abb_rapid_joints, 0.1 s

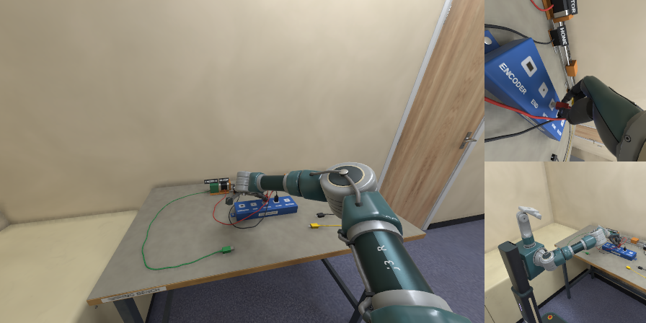R joints 105 32 -125 71 -125 69 -136, 716 -313 75, -5 -66 -75, 100 -8 0, 0, tips 13 38 124, 16 60 126, 6 45 62, -10 43 56, -22 42 51. Torso joints 615. Base. Head -17 23. Camera 142 -30 523, 88 -27 -39, -29 -96 0
MoveAbsJ [105.5,31.6,-124.8,71.4,-125.4,68.7,-135.9], vmax, fine, tool0;
g_MoveTo 0.0;
Set_thumb [12.8,38.0,123.8];
Set_index [15.9,59.8,125.6];
Set_middle [6.4,45.0,62.4];
Set_ring [-10.1,43.3,55.7];
Set_little [-21.9,41.6,50.7];
Set_torso [614.8];
Set_base [0.0,0.0,0.0];
Set_head [-17.0,22.7];

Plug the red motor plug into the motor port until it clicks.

MoveAbsJ [103.7,29.2,-125.8,71.9,-130.8,72.5,-133.5], vmax, fine, tool0;
g_MoveTo 0.5;
Set_thumb [19.2,71.4,106.6];
Set_index [22.5,25.1,107.3];
Set_middle [6.4,45.0,62.2];
Set_ring [-10.2,43.5,55.5];
Set_little [-21.5,41.6,50.7];
Set_head [-16.9,22.5];
